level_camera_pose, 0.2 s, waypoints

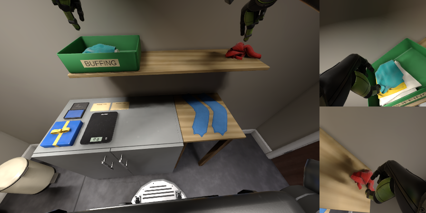R 342 127 501, 36 93 11, 13 -17 98, 17, tips 15 24 124, 16 68 125, 6 43 74, -10 40 66, -21 39 60. L -268 73 447, -9 97 24, 9 25 -97, 24, tips 15 -19 124, 15 -74 125, 6 -43 74, -10 -40 66, -21 -39 60. Base. Camera 1380, 0 75 67, 100 0 0
R585532375536593511513483598017t500500500i500500500m500500500r500500500l500500500 L433518362491597524509525403024t500500500i500500500m500500500r500500500l500500500 B500500500

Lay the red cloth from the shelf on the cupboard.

R582532377545589507515484598014t500503500i500496499m500500499r500500499l500500499 Lr500500501
